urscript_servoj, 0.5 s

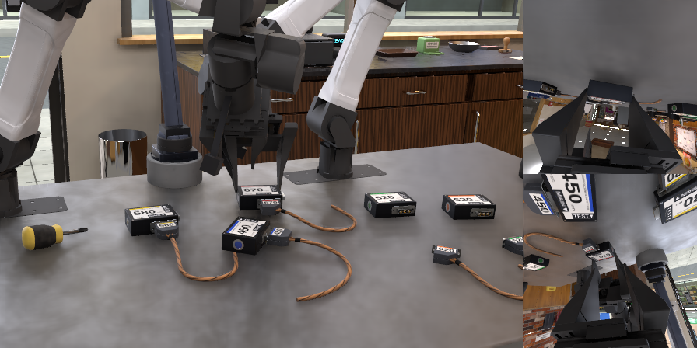R joints 53 24 82 81 53 -104, 227 31 100, -54 29 -79, -45 -89 -3, 45. L joints 93 -21 149 40 135 73, 139 105 25, 69 -18 -70, 26 97 0, 70. Camera 1070 -301 385, -87 38 -32, 39 92 3
servoj([0.9170, 0.4265, 1.4227, 1.4099, 0.9238, -1.8080]) # right
rq_move(102) # right
servoj([1.6270, -0.3583, 2.5944, 0.7015, 2.3488, 1.2804]) # left
rq_move(17) # left

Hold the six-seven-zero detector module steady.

servoj([0.9098, 0.4112, 1.4351, 1.4099, 0.9254, -1.8170]) # right
servoj([1.6111, -0.2765, 2.5447, 0.7428, 2.3684, 1.3810]) # left
rq_move(0) # left
